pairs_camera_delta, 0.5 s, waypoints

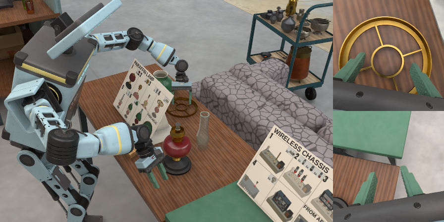R -23 270 1445, 40 88 25, -59 46 -66, 46. L 85 -48 2140, 1 99 11, -100 1 -3, 86. Base. Camera 1257, 1 -81 -59

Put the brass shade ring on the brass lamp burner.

R: position x=+0 y=-1 z=+0 rotation rx=+0.0 ry=+0.1 rz=-0.2 | L: position x=+1 y=+18 z=+2 rotation rx=+0.0 ry=+0.0 rz=-0.2 | base forward=+0 left=+0 turn_left=+0.0
